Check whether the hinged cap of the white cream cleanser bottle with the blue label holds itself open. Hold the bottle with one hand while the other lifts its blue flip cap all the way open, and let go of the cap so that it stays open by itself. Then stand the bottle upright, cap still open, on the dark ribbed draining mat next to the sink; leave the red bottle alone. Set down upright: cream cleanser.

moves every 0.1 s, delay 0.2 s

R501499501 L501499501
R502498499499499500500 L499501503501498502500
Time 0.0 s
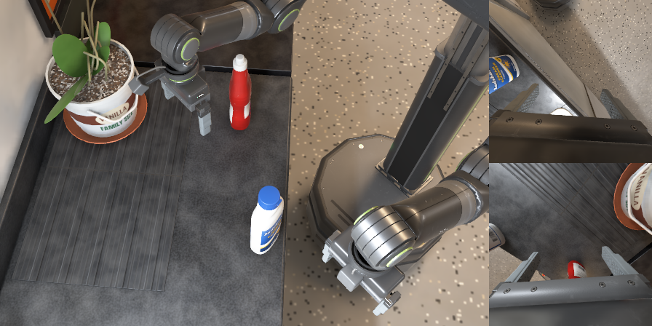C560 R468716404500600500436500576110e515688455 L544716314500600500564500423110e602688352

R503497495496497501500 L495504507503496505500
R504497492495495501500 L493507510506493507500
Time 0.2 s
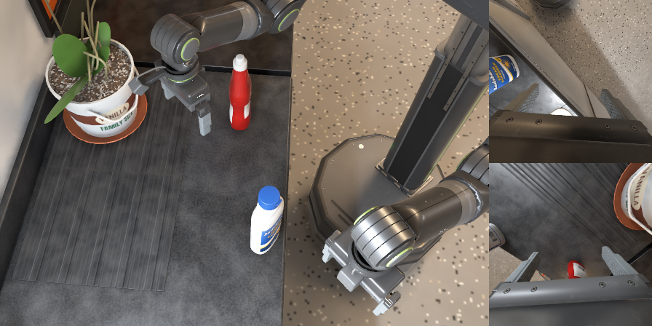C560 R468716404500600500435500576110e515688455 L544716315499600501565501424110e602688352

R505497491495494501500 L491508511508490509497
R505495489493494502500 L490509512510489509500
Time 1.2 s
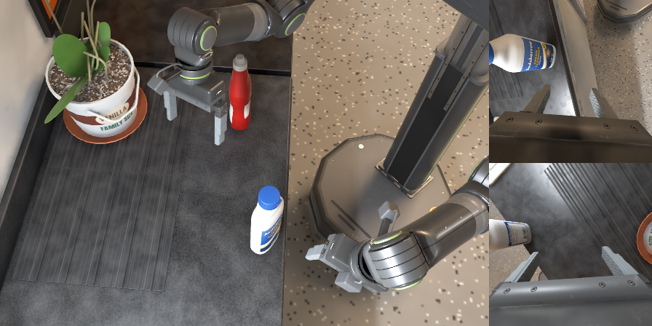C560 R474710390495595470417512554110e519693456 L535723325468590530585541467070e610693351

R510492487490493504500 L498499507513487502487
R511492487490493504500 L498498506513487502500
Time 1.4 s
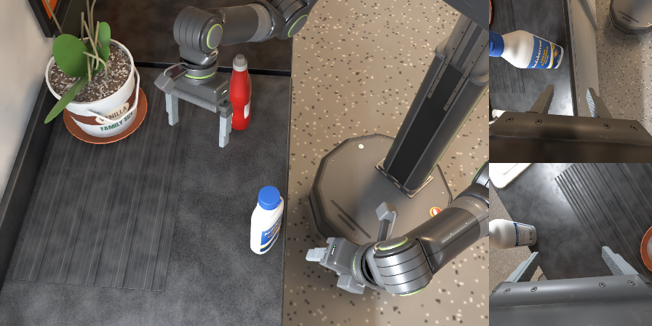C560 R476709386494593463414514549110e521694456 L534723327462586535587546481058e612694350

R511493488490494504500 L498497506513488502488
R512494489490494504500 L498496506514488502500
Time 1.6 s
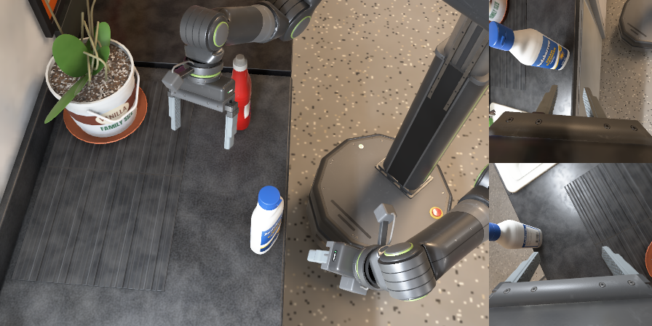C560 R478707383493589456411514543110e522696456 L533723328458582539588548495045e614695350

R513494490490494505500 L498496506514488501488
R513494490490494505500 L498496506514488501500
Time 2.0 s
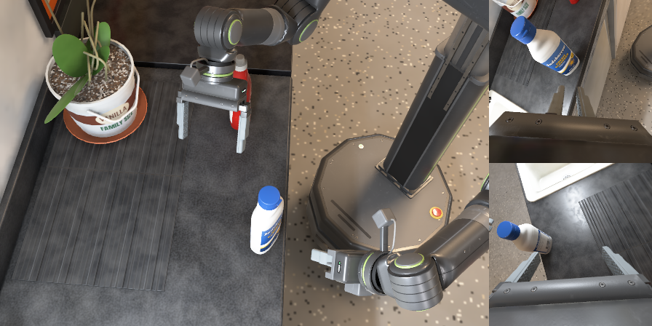C560 R483705378491581442406513532110e527700458 L532721330448572547585548521021e617696349

R516497491489495504500 L497494506515489501492
R516498492490495504500 L497494507515490501500
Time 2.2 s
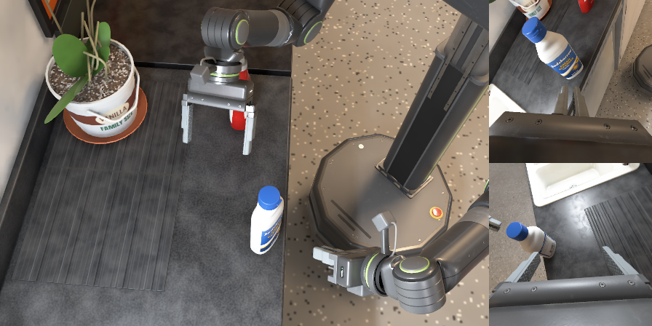C560 R486704375491576436404512527110e531703458 L531720331444566550583544534008e619697350

R517499491490494504500 L497494507515490501500
R517500491489494504500 L496493508515490501500
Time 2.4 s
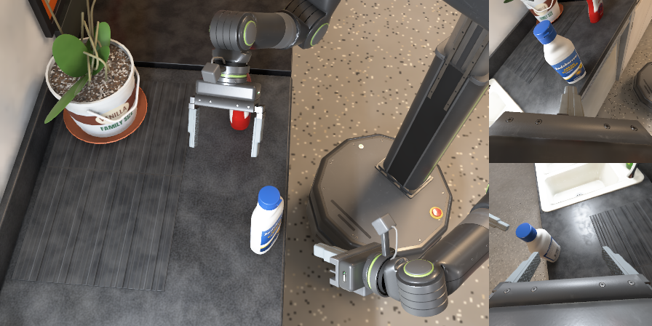C560 R490704373491571430403510522110e534706459 L531719332440560552580540545000e620698350

R518501492489494504500 L496493508516490501500
R518502492490494504500 L496492509516490502500
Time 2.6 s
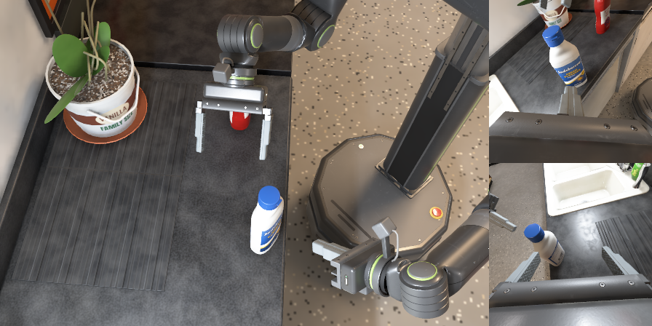C560 R493704371493564424402509517110e538708460 L530718333435554554575535556000e621699350

R519501492489494504500 L496491509516491502500
R519501492489494503500 L496491509517491502500
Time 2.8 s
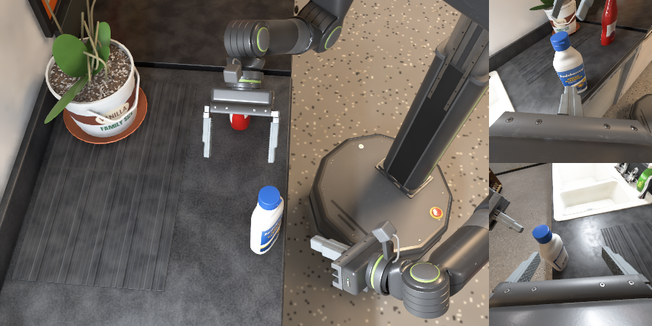C560 R497705369494558419401507512110e543710460 L529716335431546555570528565000e623701352

R519502492489495503500 L496490508517492503500
R517502493490495503500 L497491508515493503500
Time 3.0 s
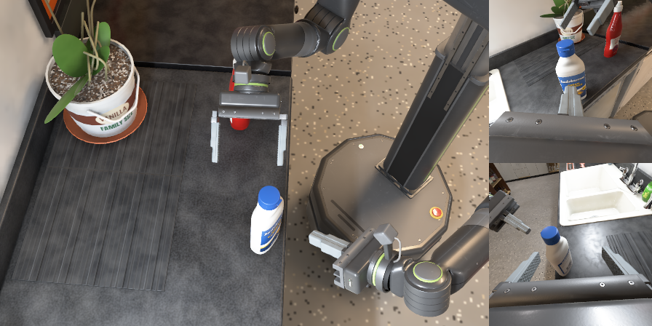C560 R501705367497551414400505507110e547712461 L528715337426538556565520573000e624702353

R515501494491496503500 L497491507514493502500
R511500496493497502500 L498492507512494502500
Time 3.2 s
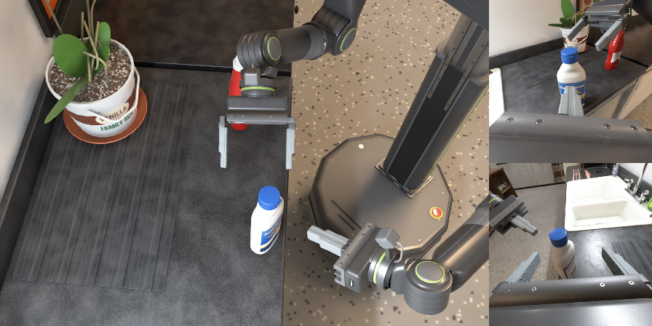C560 R505706365499544410400503503110e551714462 L527713338423530556561512578000e626704355

R509500497494498501500 L499493506510496502500
R506499499496498501500 L499495505507497501500
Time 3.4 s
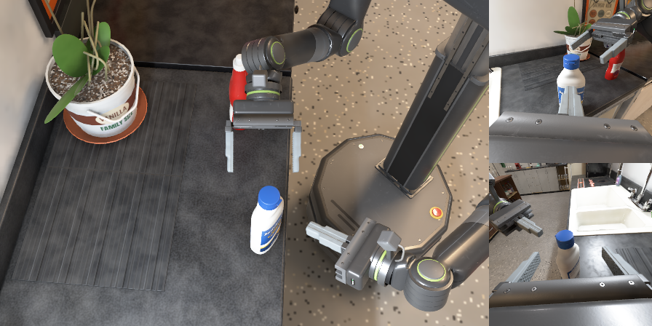C560 R507706363500539408400501501110e554715462 L526711339420524555557504582000e627706356

hold
L500499502
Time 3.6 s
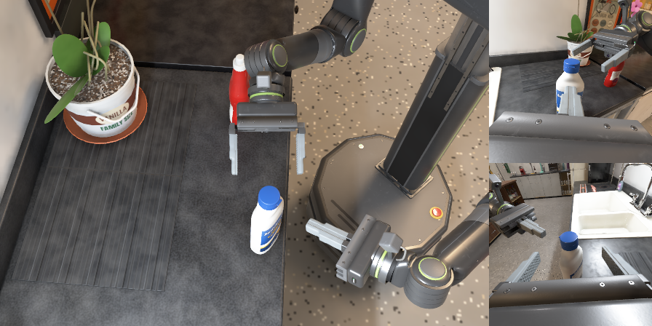C560 R509706363501536407400500499110e556715462 L526710340418520554555500583000e628706357

hold
hold
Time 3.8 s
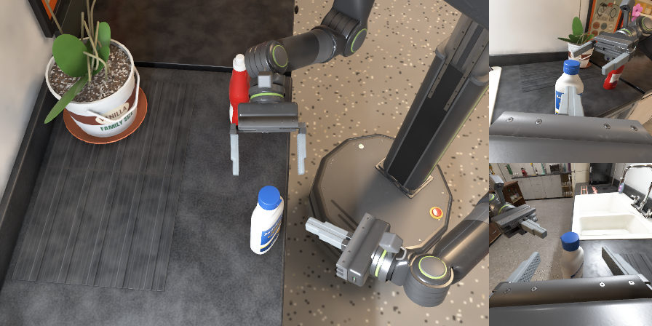C560 R509706363501536407400500499110e556715462 L526710340418520554555500584000e628707357

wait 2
R502498502 L501498503
hold
R501499502
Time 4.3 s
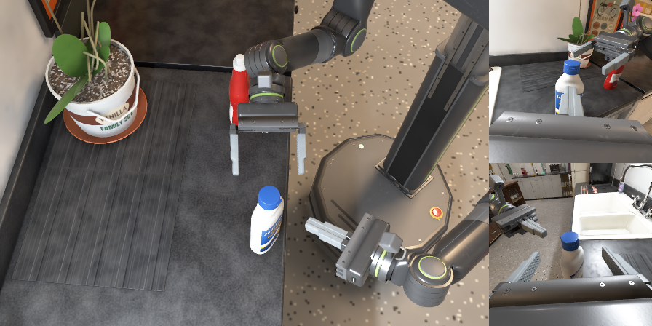C560 R509706363501536407400500499110e556715462 L526710340418520554555500584000e628707357

hold
hold
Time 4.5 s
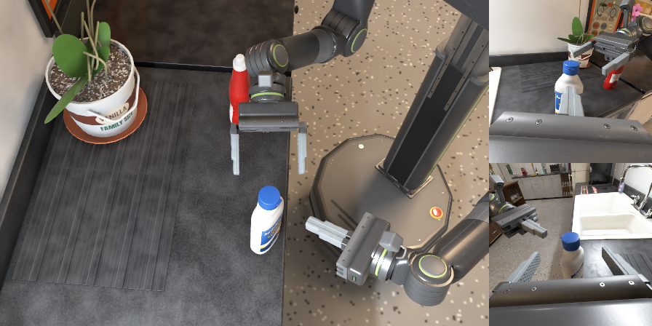C560 R509706363501536407400500499110e556715462 L526710341418520554555500584000e628707357

R500510497 L498499502
R500521492 L496499504
R500528486 L494500505
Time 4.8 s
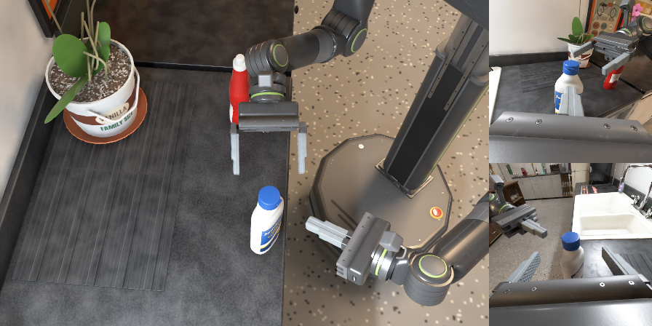C560 R509706363501536407400500499110e556715462 L526710341418520554555500584000e627707358

R500531483 L493501506500500501500
R500529482 L491500507
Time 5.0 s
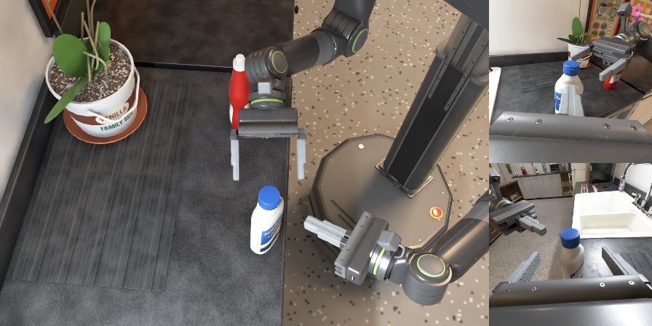C560 R509712360501536407400500499110e557715461 L525710341418520554555500584000e626707358

R500524482500500500490 L490500508
R501518483 L491500507
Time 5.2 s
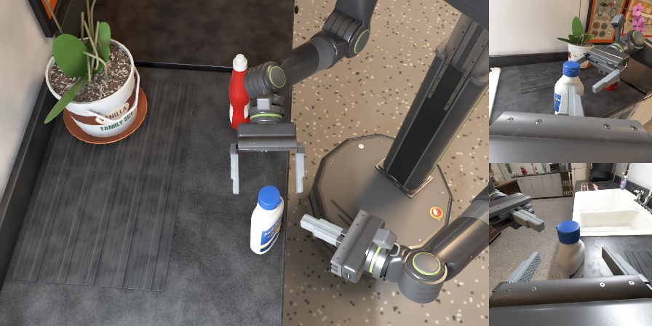C560 R509719356501536407400500499110e557714459 L523711342418519554555500584000e625707359

R501513484500501500480 L493500506
R501509486 L495499505
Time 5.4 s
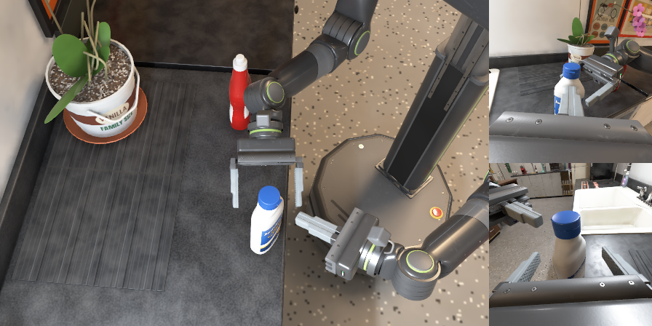C560 R509724351501536407400500499110e556713457 L520711344418519554555500584000e623707360

R501506488 L497499504
R501503494 L499499503
